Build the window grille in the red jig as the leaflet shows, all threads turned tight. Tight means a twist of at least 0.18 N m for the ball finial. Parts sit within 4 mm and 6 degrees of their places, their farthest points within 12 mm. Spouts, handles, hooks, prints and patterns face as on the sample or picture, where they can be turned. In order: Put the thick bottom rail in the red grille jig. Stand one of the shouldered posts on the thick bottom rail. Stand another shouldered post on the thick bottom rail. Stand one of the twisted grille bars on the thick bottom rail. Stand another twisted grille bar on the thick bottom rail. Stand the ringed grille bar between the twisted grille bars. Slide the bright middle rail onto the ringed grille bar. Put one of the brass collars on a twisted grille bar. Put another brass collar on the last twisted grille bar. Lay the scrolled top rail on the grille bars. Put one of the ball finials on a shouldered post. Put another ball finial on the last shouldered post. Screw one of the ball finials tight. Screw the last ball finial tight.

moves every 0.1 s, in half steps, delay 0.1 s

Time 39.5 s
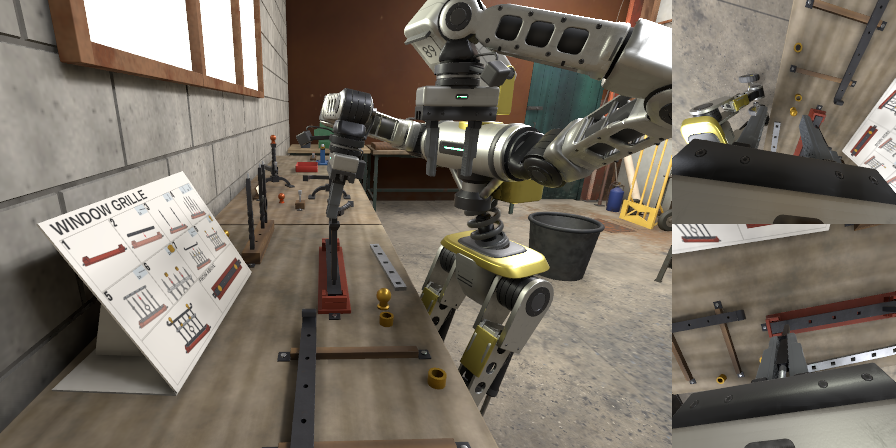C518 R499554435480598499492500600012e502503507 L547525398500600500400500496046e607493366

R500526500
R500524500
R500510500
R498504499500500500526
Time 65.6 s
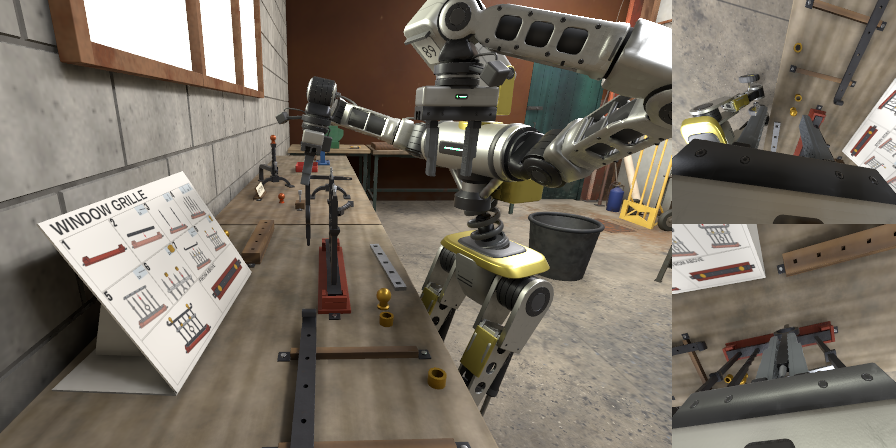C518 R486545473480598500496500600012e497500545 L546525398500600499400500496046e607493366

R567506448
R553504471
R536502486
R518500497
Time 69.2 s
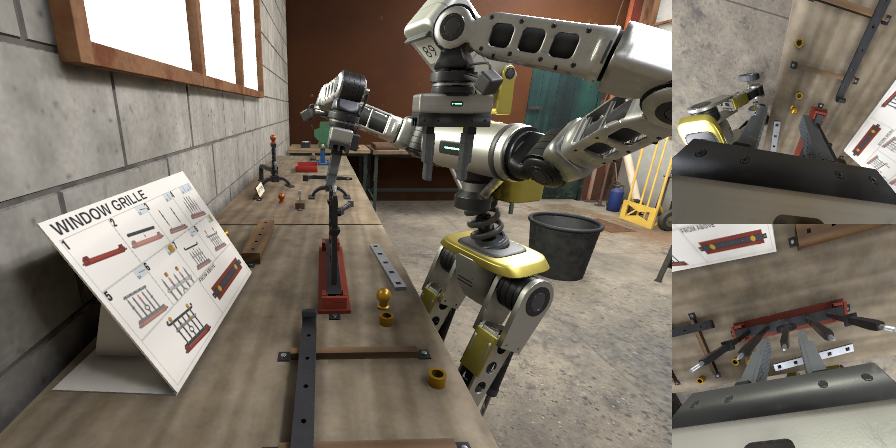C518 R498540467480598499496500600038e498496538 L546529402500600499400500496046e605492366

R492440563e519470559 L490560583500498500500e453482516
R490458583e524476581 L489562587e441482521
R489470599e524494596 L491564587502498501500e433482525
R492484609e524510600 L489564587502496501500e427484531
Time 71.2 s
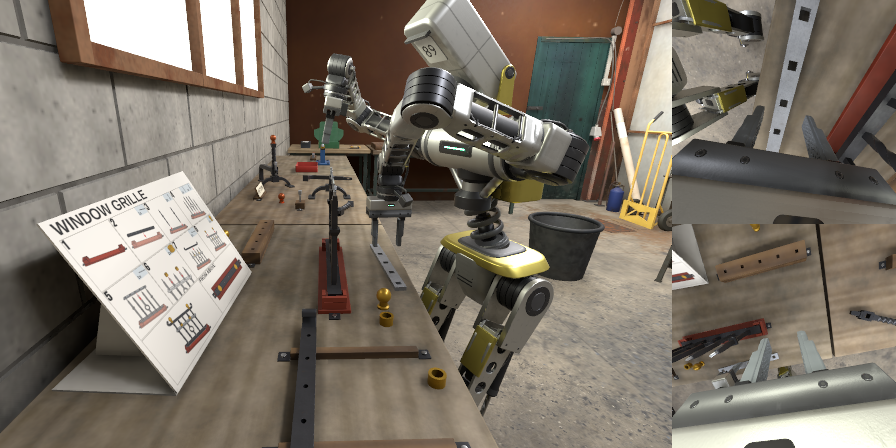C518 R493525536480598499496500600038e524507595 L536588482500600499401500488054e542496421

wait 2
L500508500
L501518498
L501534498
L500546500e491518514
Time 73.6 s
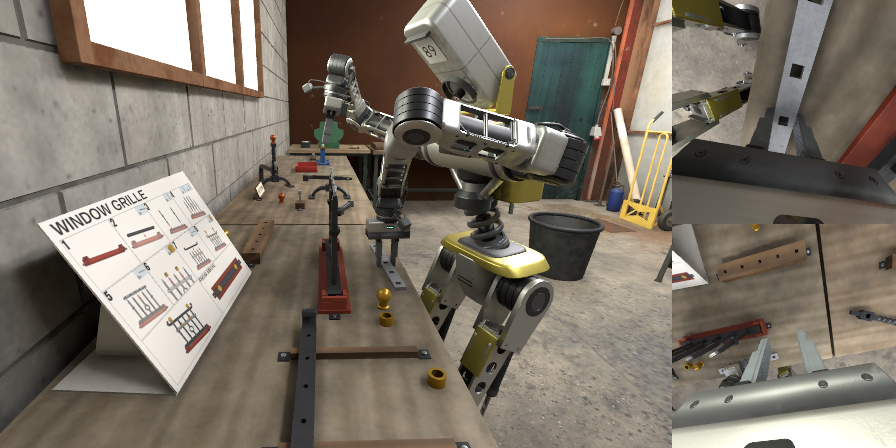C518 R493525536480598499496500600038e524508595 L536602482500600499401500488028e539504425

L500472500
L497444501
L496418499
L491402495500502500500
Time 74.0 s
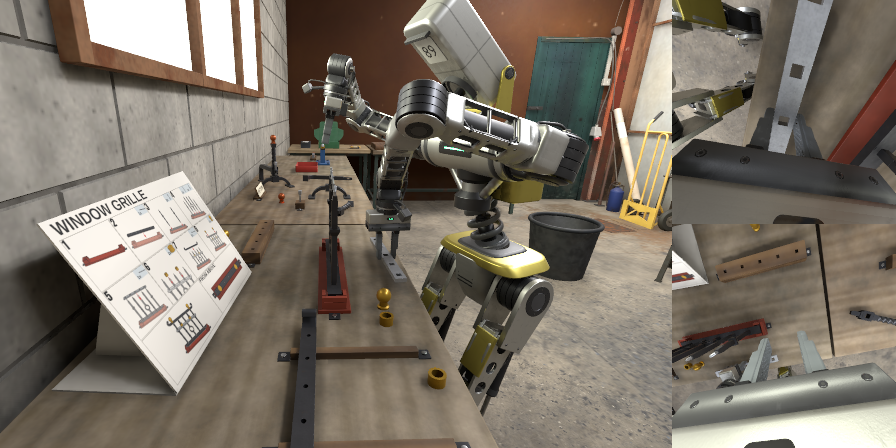C518 R493525536480598499496500600038e524508595 L536595482500600499401500488028e540501423

L485396493
L478396489500504500500
L471400484
L462404480500502500500e526466471
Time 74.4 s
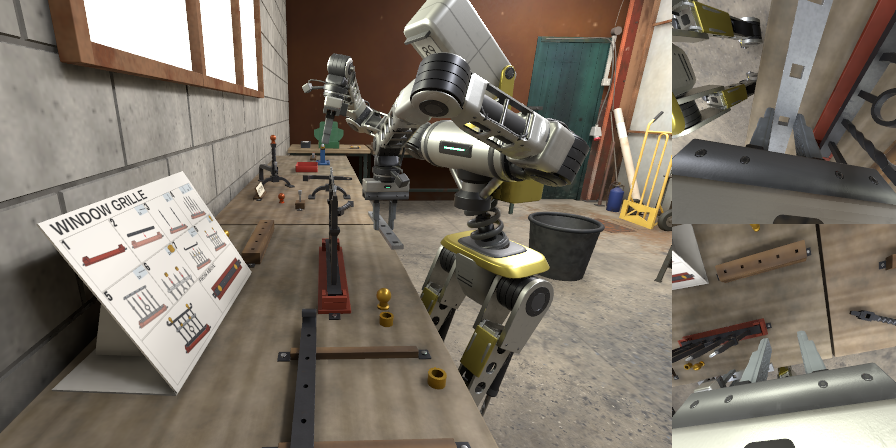C518 R493525536480598499496500600038e524508595 L532570479500600499400500491028e546489414

L455408475500504500500e525472474
L448412473e522478478
L443416469500504500500e516486482
L441416468e513488487
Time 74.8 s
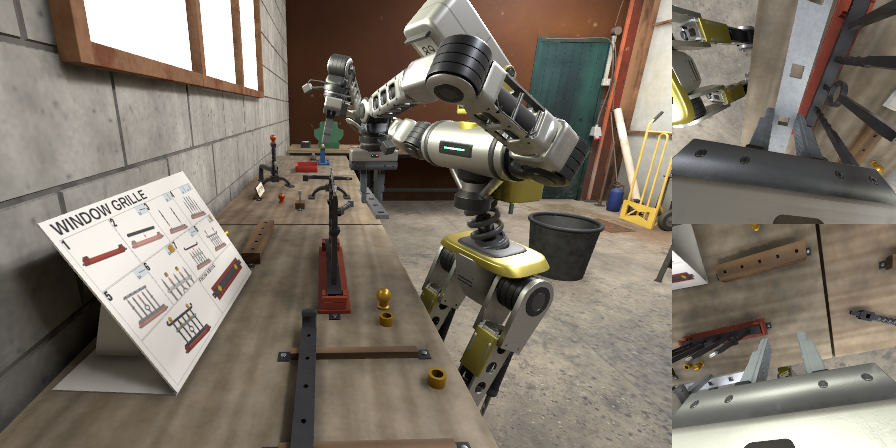C518 R493525536480598499496500600038e524508595 L523554474500600499400500493028e550485410

L443418469500504500500e513486494
L450422471
L457428476499502502500
L471448484
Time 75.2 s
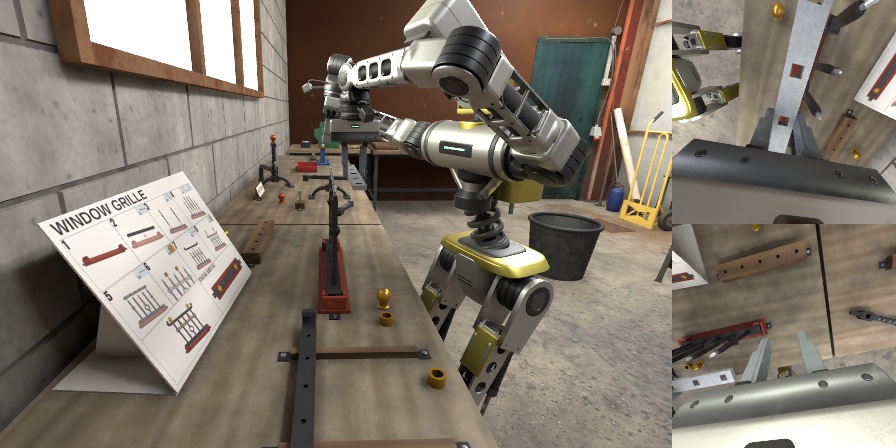C518 R493525536480598499496500600038e524508595 L510536467501600499400501496028e553482410

L483466493
L492482498
hold
hold
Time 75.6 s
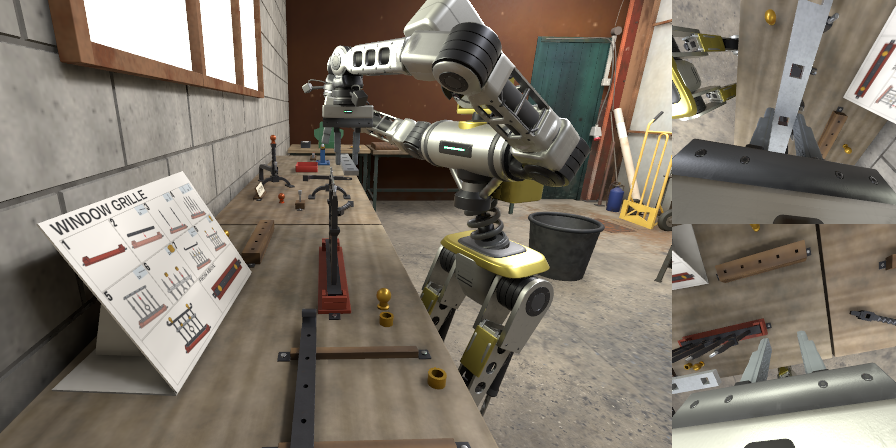C518 R493525536480598499496500600038e524508595 L508531466500600499400500496028e553481410

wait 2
L490500499
L480502498
L470506497
L467510498
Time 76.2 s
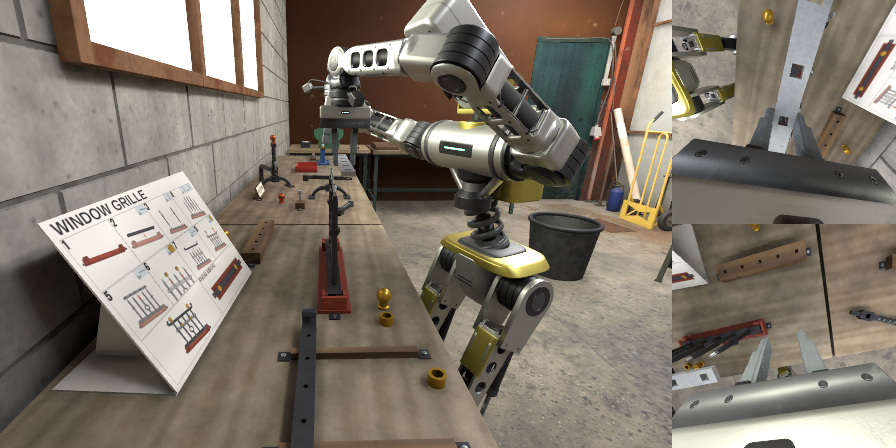C518 R493525536480598499496500600038e524508595 L505532466500600499400500496028e551483412

L473516500
L485522501
L494524500
L501526498
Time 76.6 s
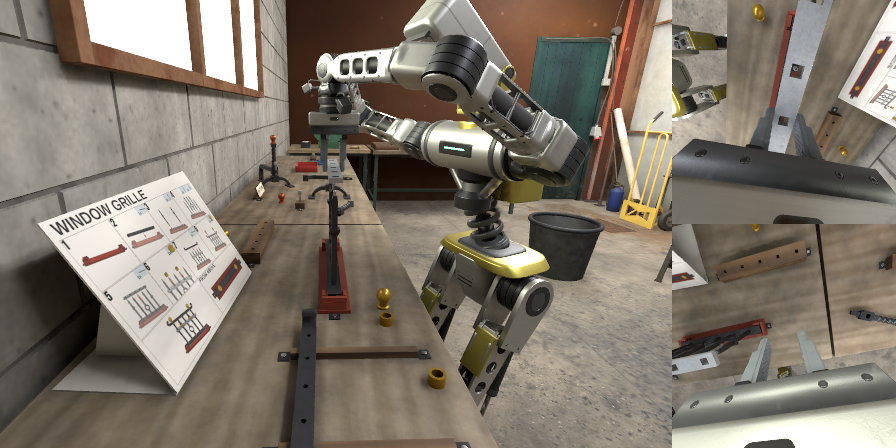C518 R493525536480598499496500600038e524508595 L500536466500600499400500496028e549485413

L501522498
L499516502
L494508506
L490502511
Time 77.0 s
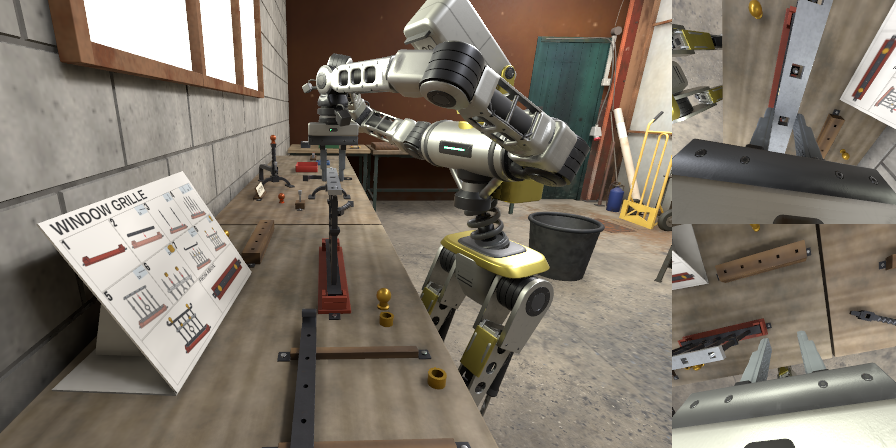C518 R493525536480598499496500600038e524508595 L500541466500600499400500496028e548487413

L491498510
L496496505
L503496497
L509498492
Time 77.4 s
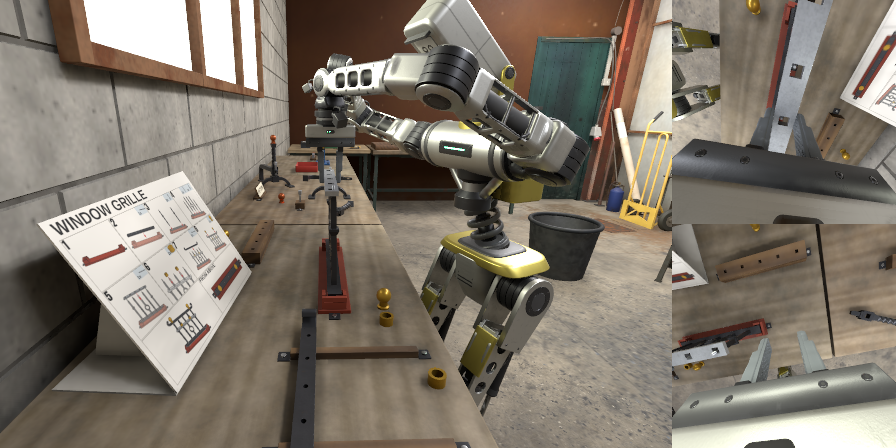C518 R493525536480598499496500600038e524508595 L498542467500600499400500496028e547488415

L506504494
L503510499
hold
hold
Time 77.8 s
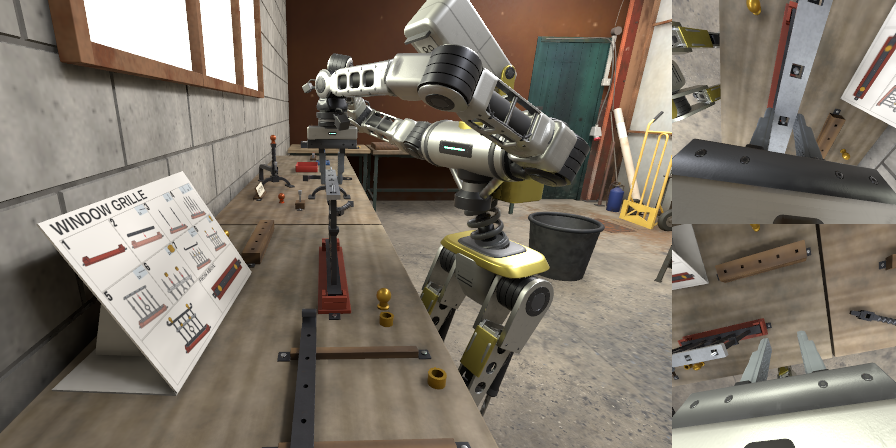C518 R493525536480598499496500600038e524508595 L499544466500600500400500496028e547489413

L503498499498502499500
hold
hold
L500488500
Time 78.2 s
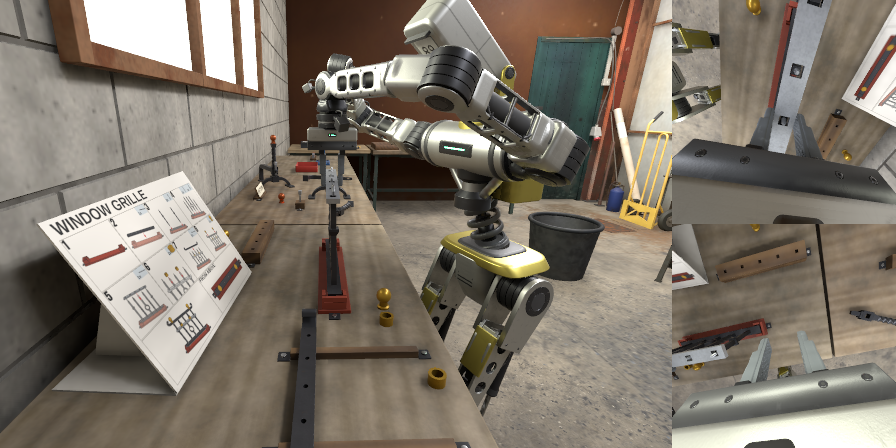C518 R493525536480598499496500600038e524508595 L499544466500600500400500497028e547489412

L500476500
L499460502
L500452500e510478509
L504454499e510478507
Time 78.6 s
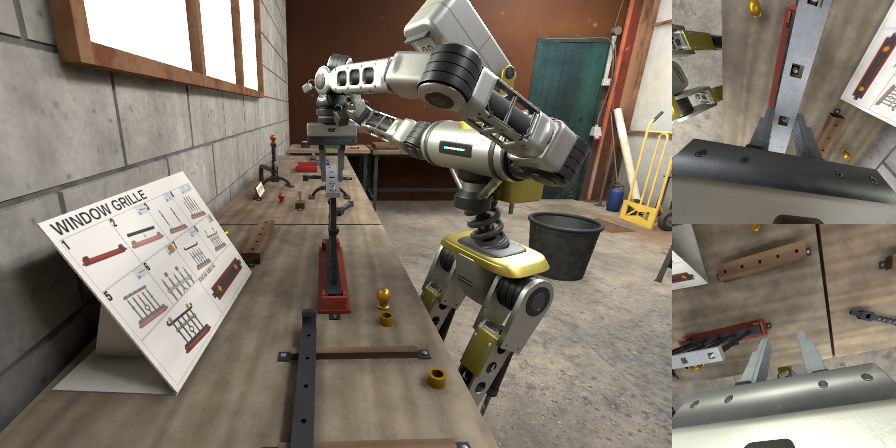C518 R493525536480598499496500600038e524508595 L499538466500600499400500497028e548486414

L510462501e512482502
L525474500e514484490
L536484499e517484480
L537490497e517486480
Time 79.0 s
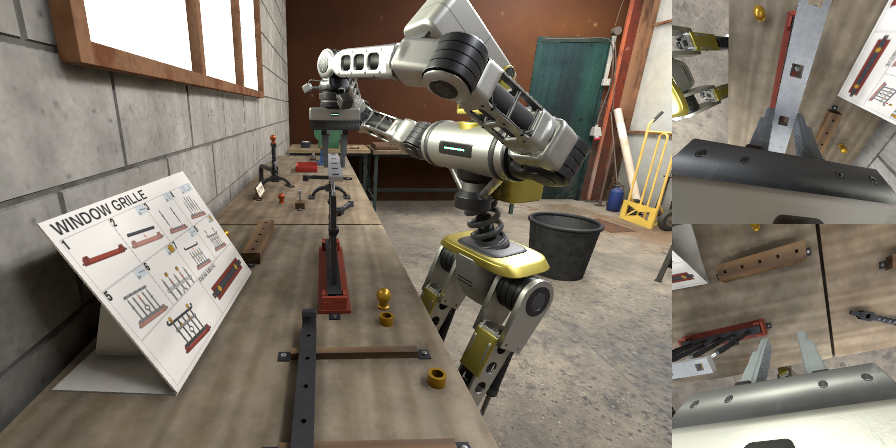C518 R493525536480598499496500600038e524507595 L503532466500600499400500497028e551482412

L530494499
hold
L506496500
L500496500
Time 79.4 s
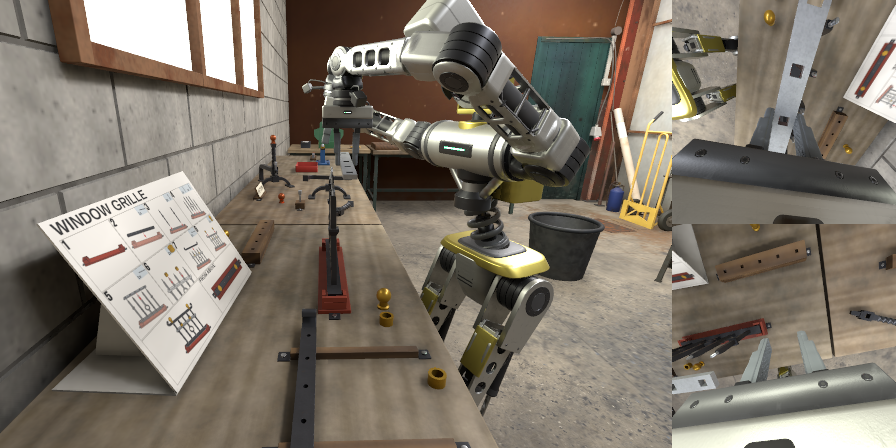C518 R493525536480598499496500600038e524508595 L508532466500600499400500497028e553481410

L500496500
hold
hold
L489500501
L479502500
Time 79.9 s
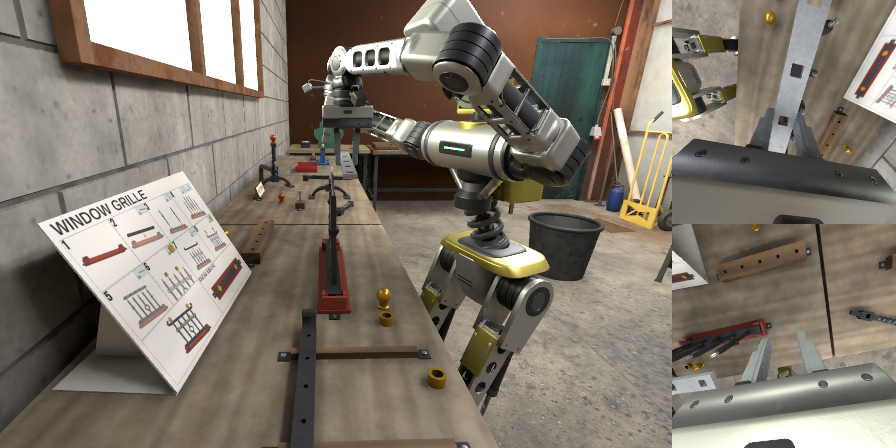C518 R493525536480598499496500600038e524508595 L507532466500600499400500497028e552482411

L468506500498500499500
L465508499
L472516502
L483522501500498500500
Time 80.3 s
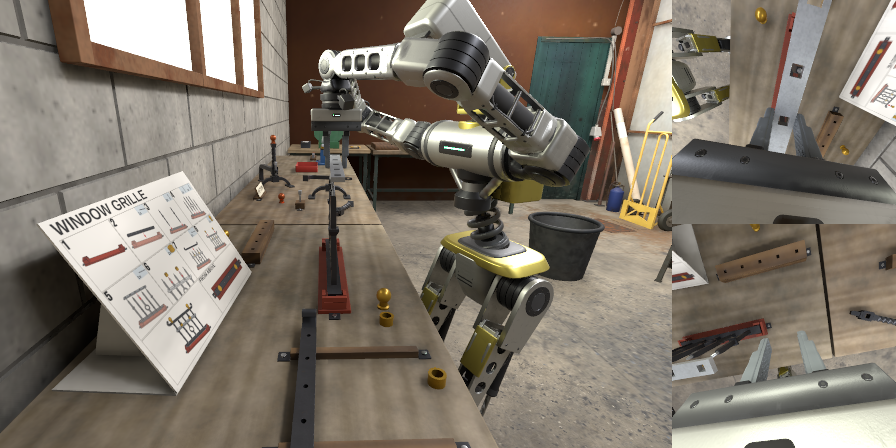C518 R493525536480598499496500600038e524508595 L501534466501600498400501497028e550484414

L494526500
L500526500
L502522501
L503518499
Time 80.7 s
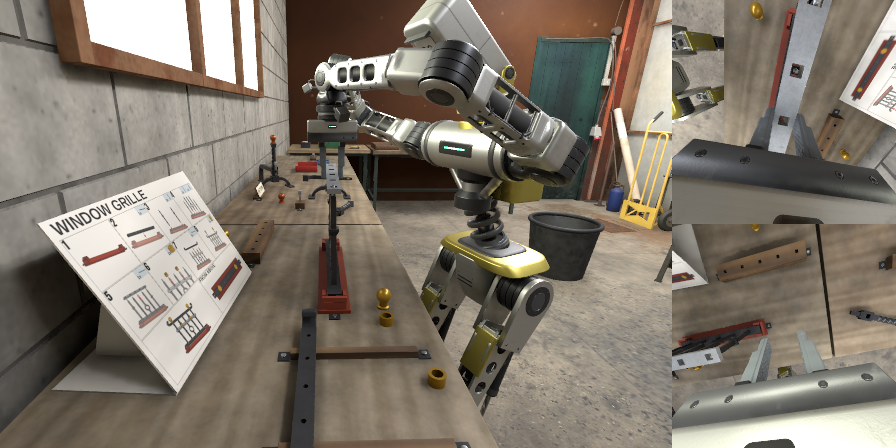C518 R493525536480598499496500600038e524508595 L499540466501600499400501496028e548487414

L509510492
L513500487
L509494490
hold
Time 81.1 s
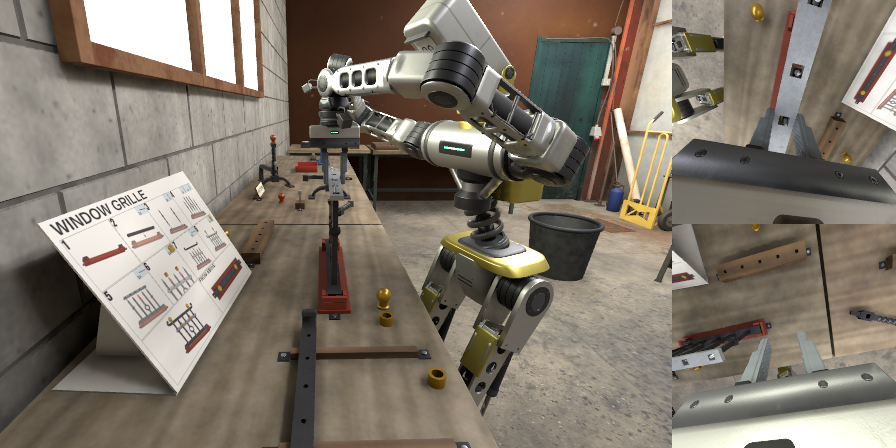C518 R493525536480598499496500600038e524508595 L501542464501600499400500496028e549487411

L496498505
L493500508
L494506506
L497510501
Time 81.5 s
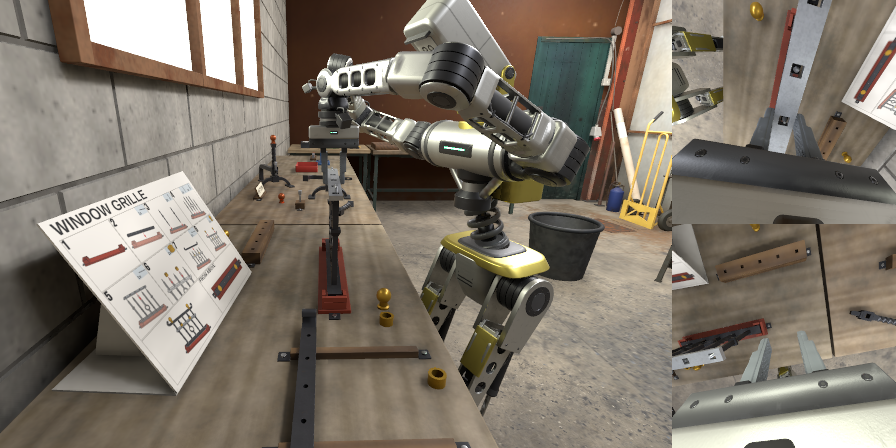C518 R493525536480598499496500600038e524508595 L500543465501600498400501496028e548488412

L500506500
hold
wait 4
L502494501
hold
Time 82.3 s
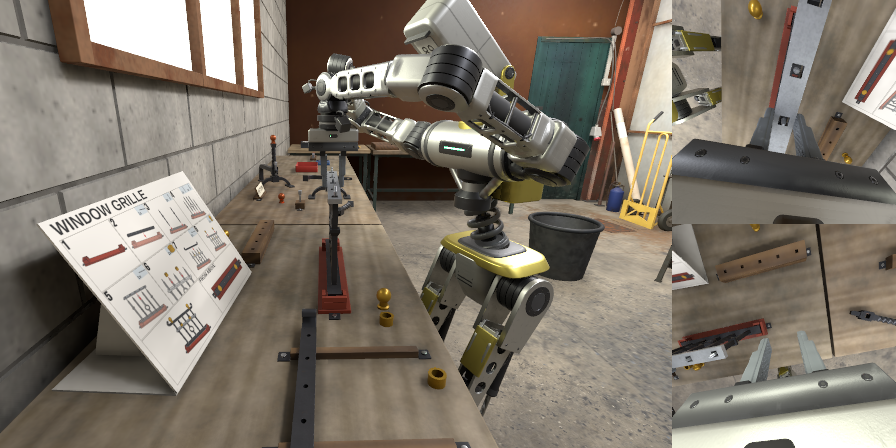C518 R493525536480598499496500600038e524508595 L500544465501600498400501496028e548488412

hold
hold
L500488500
L502476501
L502462501
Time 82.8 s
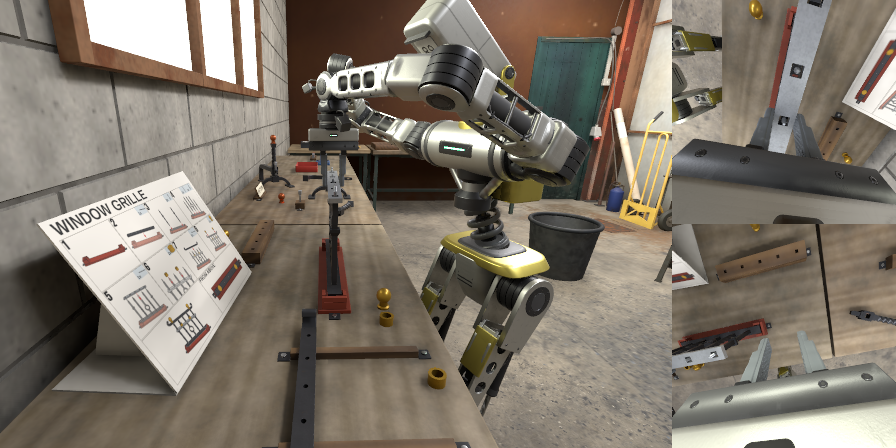C518 R493525536480598499496500600038e524508595 L500543465501600498400501496028e548487412

L502454501
L502454501
L506460502
L520474502e513480498
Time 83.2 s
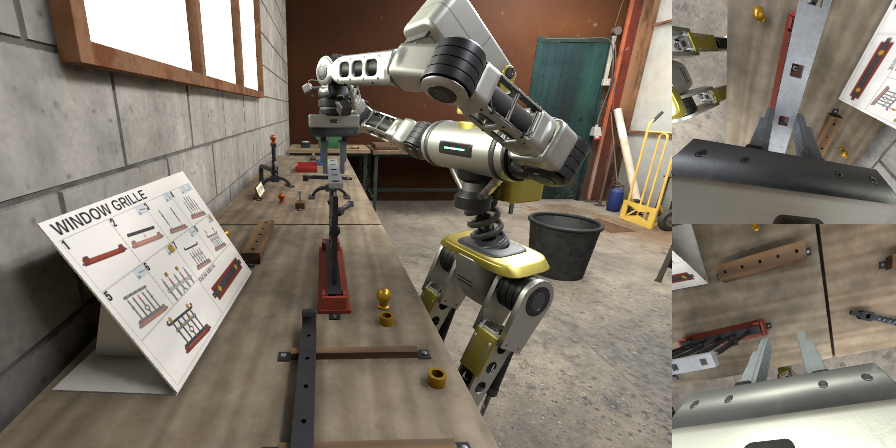C518 R493525536480598499496500600038e524508595 L501534465501600499400501496028e549484414

L533484502e516480490
L535490503e514484488
L527492502
L514494502
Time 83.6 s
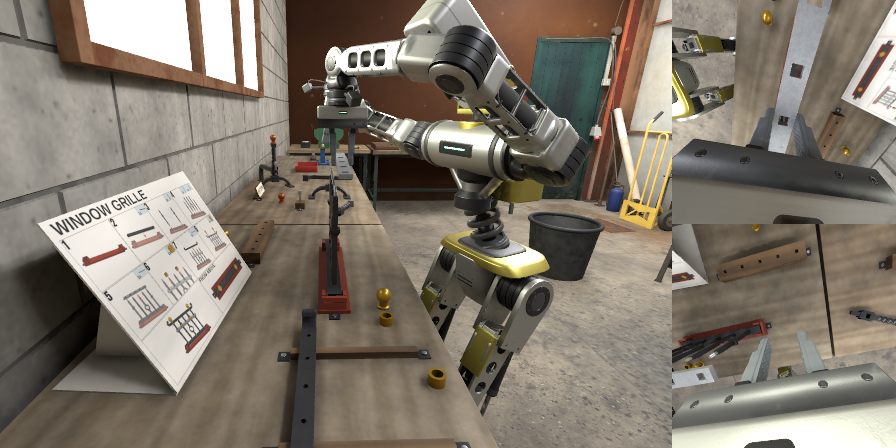C518 R493525536480598499496500600038e524508595 L506532466501600498400501496028e552482412

hold
hold
hold
hold
L490500499
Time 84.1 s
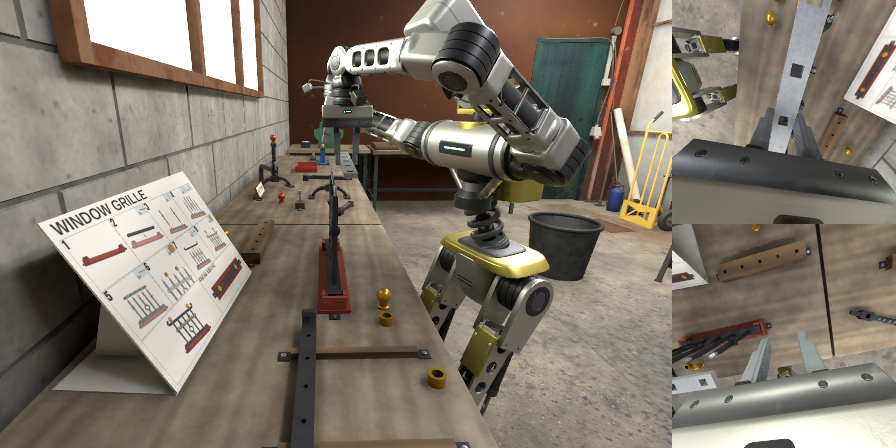C518 R493525536480598499496500600038e524508595 L508531466501600498400501496028e553481411

L480502498497500501500
L470506497
L466508495497502501500
L474516496
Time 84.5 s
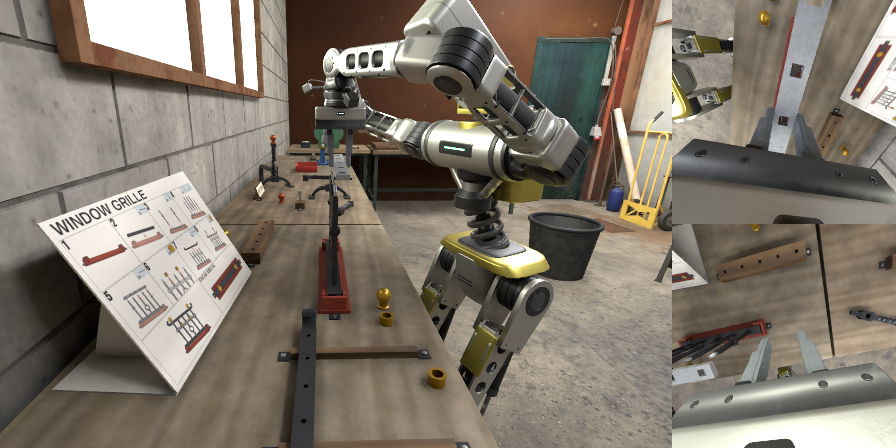C518 R493525536480598499496500600038e524508595 L503533466500600497400500496028e551482413

L486522498
L494524500
L500524500
L502524501
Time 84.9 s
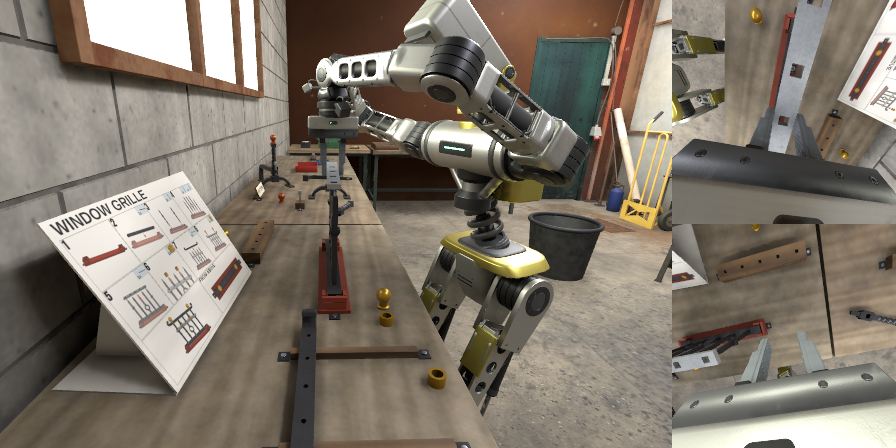C518 R493525536480598499496500600038e524507595 L500538465500600497400500497028e549485414

L500518500
L494508506
L488500511
L491496510
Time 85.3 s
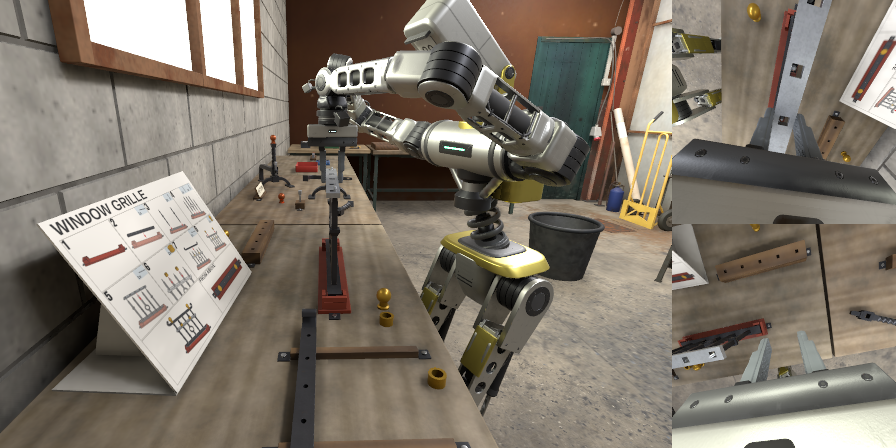C518 R493525536480598499496500600038e524507595 L499542466500600497400500497028e547487415

hold
L505496497
L508498494
L506504494
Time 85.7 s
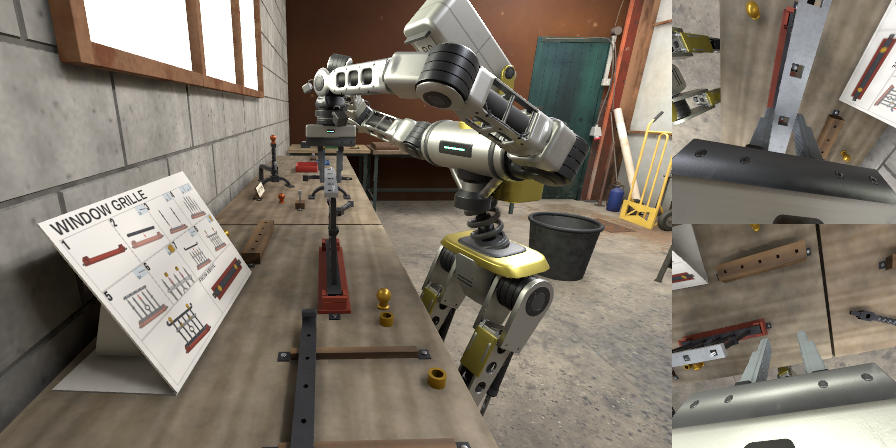C518 R493525536480598499496500600038e524507595 L499542466500600497400500497028e547487415

L503512497
hold
hold
L499498502
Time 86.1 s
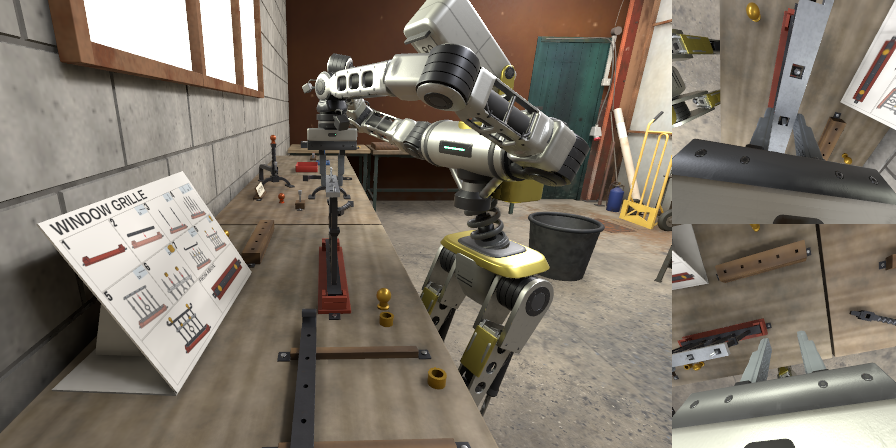C518 R493525536480598499496500600038e524508595 L499544466500600496400500497028e547488414

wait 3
L500488500
L500474500
L500458500502500501500
L502452501
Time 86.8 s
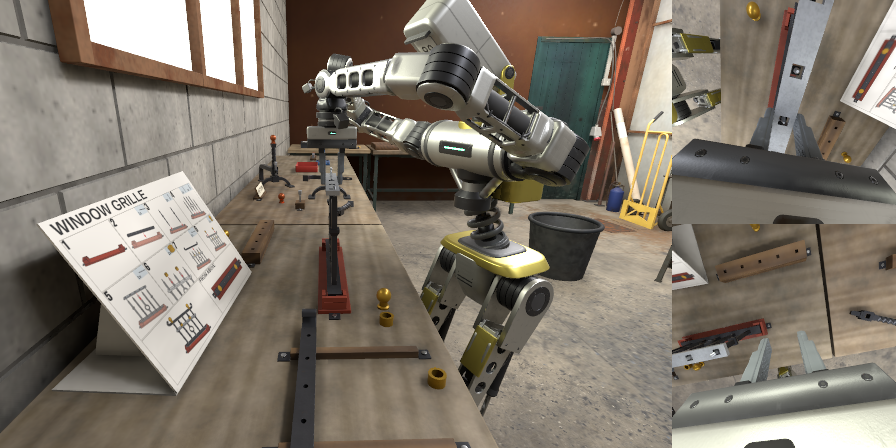C518 R493525536480598499496500600038e524508595 L499541466500600497400500497028e548487414

L506454500
L511462499
L525474500
L539486498e519480485
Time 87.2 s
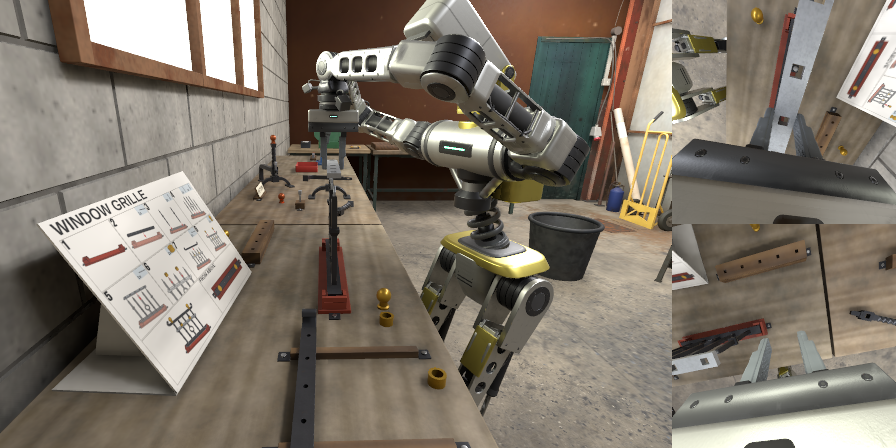C518 R493525536480598499496500600038e524508595 L501533466500600497400500497028e550483414

L539490498e518482485
L528492498e512488489
L515494500
hold
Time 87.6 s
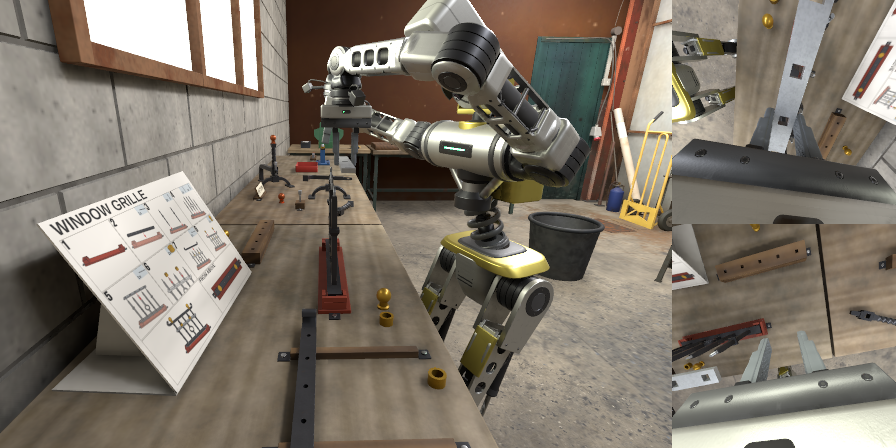C518 R493525536480598499496500600038e524508595 L508531465500600497400500497028e553481411

hold
hold
hold
L489500501
L479502500503498499500
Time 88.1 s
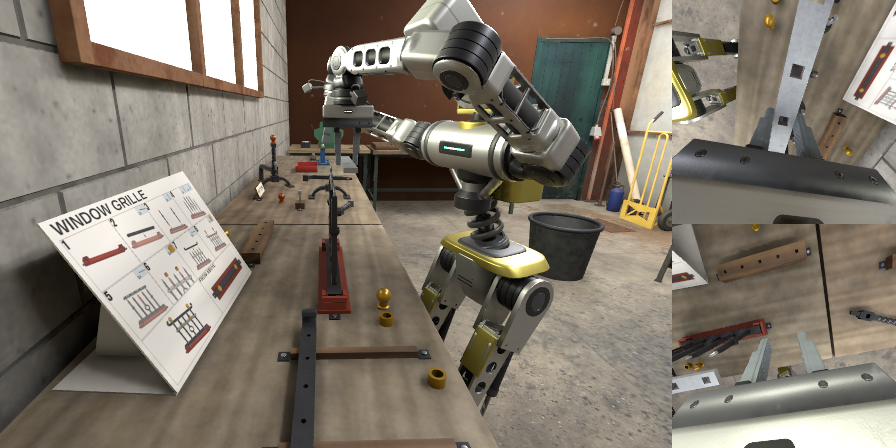C518 R493525536480598499496500600038e524508595 L508531465500600497400500497028e553481411

L468504500504498499500
L463506498506500502500
L471514499504500501500
L483522501
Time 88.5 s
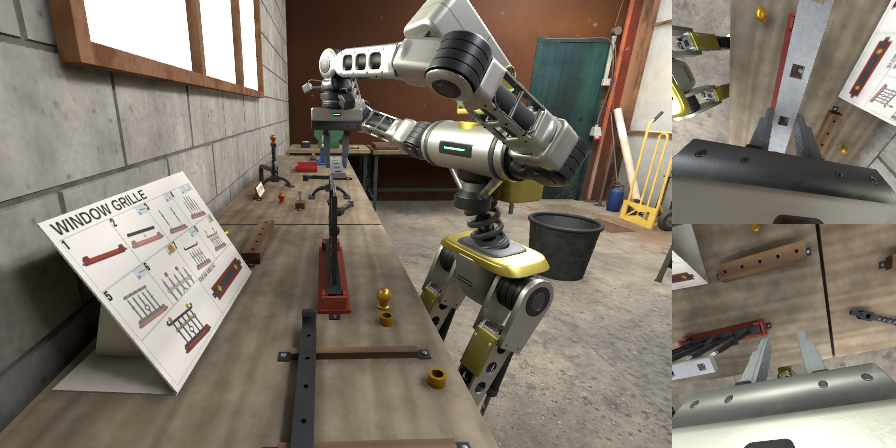C518 R493525536480598499496500600038e524508595 L501533465500600500400500496028e550483413

L494526500502500501500
L500526500
L501522498
L502518501
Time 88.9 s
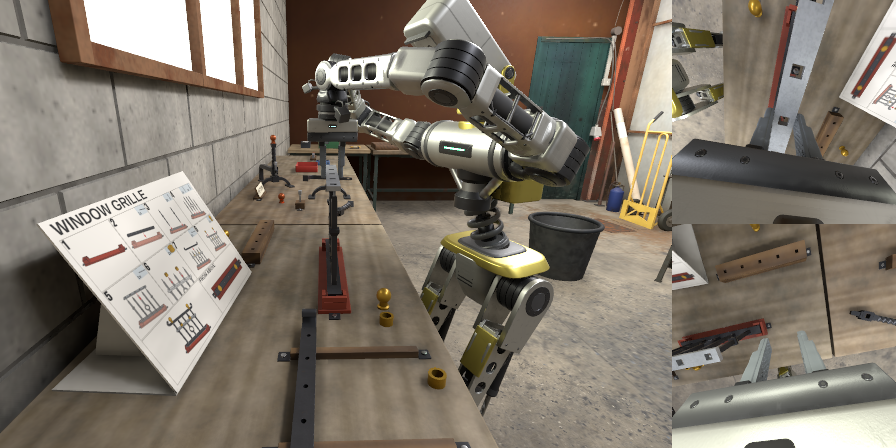C518 R493525536480598499496500600038e524508595 L499540465500600501400500496028e549487412

L508510509
L515500513
L511494510
L503496503
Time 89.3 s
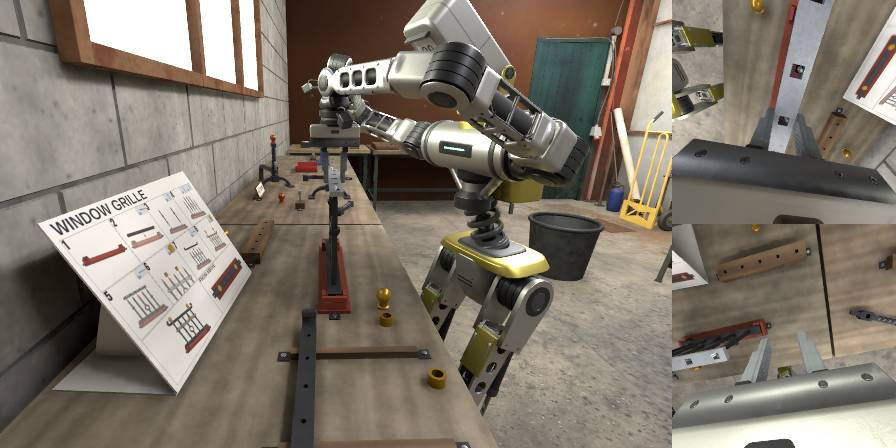C518 R493525536480598499496500600038e524508595 L501542467500600501400500496028e548487412

L490498491
L483496482
L487496483
hold
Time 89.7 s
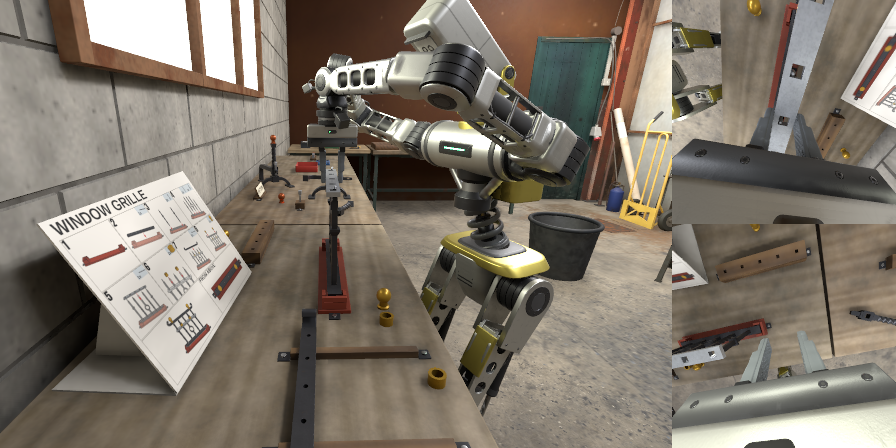C518 R493525536480598499496500600038e524508595 L499542465500600502400500496028e548488411

L508496509
L515496518
L514496515
hold
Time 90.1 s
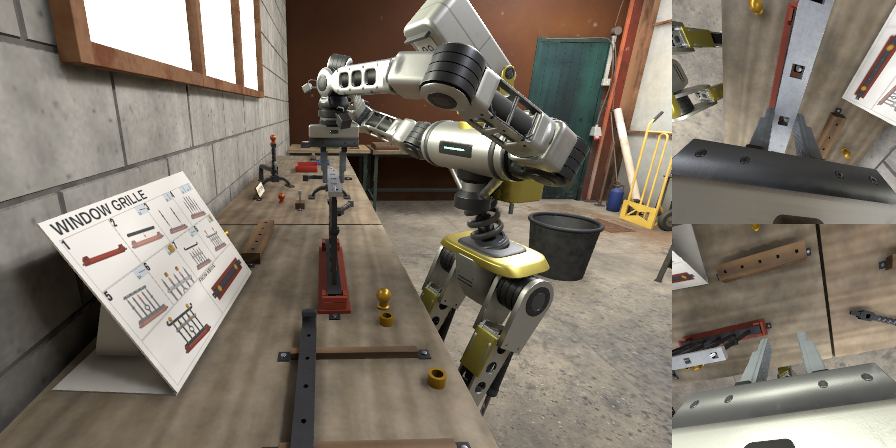C518 R493525536480598499496500600038e524508595 L501542466500600501400500496028e548488411

L497496497
L494498492
L494504492
L497510497
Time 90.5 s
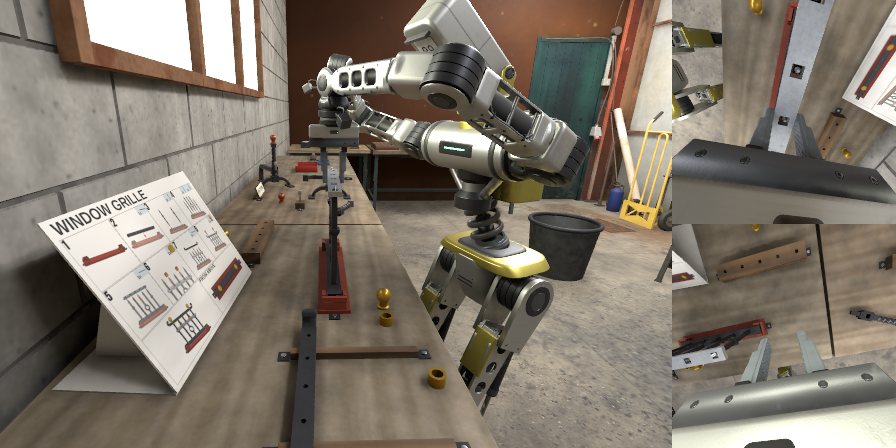C518 R493525536480598499496500600038e524508595 L500542466500600501400500496028e548488411

L500508500
hold
hold
hold
L500508500
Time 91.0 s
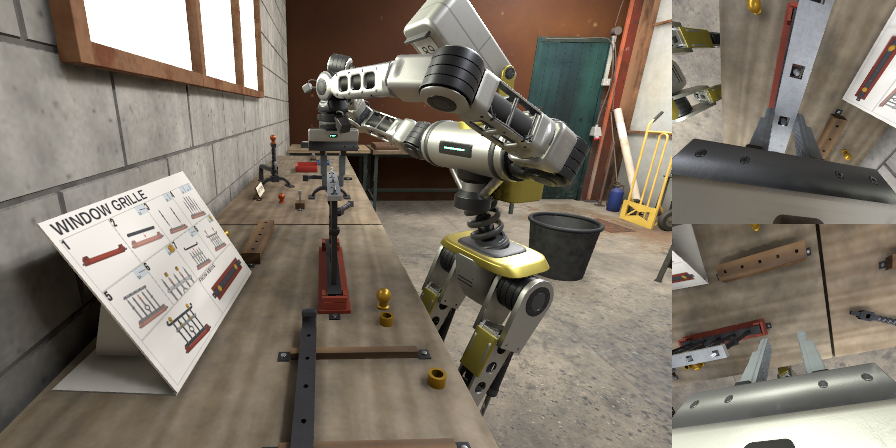C518 R493525536480598499496500600038e524508595 L500544465500600501400500496028e548489411

L502520501
L502538501e494510498
L500548500e492514498
L500550500e492518498
